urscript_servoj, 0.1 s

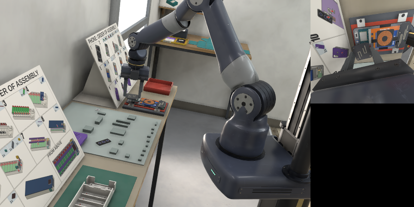R joints 52 47 77 1 56 48, 377 -396 52, 1 0 -100, -98 17 -1, 49. Torso joints 525. Base. Camera 589 927 584, -21 -90 -39, -98 17 14
servoj([0.8997, 0.8126, 1.3489, 0.0113, 0.9777, 0.8388])
rq_move(141)
set_torso([0.525])
set_base([0.000, 0.000, 0.0000])

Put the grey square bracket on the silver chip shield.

servoj([0.9554, 0.8519, 1.3049, 0.0008, 0.9813, 0.9374])
rq_move(152)
set_base([0.000, 0.000, -0.0002])
